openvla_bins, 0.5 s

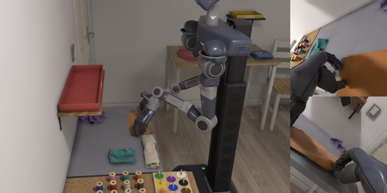R -6 88 1895, -49 83 28, -84 -36 -40, 0, tips 16 42 123, 24 55 125, 6 53 124, -10 43 56, -22 42 51. L -20 195 1692, -1 90 44, 74 -29 60, 36, tips 16 -23 124, 23 -73 125, 6 -73 125, -10 -40 66, -22 -40 59. Base. Camera 942, 0 -90 -44

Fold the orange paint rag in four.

128 128 128 128 128 128 0 128 128 128 128 128 128 128 128 128 128 128 128 128 128 128 132 128 128 128 150 138 148 128 136 128 128 124 128 128 124 128 128 128 128 128 128 128 128 128 128
